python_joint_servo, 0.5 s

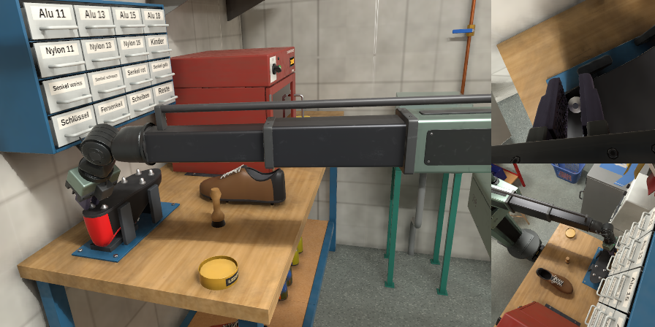R joints -10 213 208 -21 -58 31, 964 110 131, 58 -20 -79, -26 -96 5, 16. Torso joints 706. Base. Camera 339 727 474, 33 -88 -34, -94 -33 -6
arm.servo_j([-0.178, 0.213, 0.208, -0.359, -1.009, 0.535])
arm.gripper.move(0.016)
torso.move(0.706)
base.move(0.000, 0.000, 0.000)

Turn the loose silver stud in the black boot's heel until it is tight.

arm.servo_j([-0.215, 0.227, 0.222, -0.559, -1.196, 0.952])
arm.gripper.move(0.000)
torso.move(0.705)
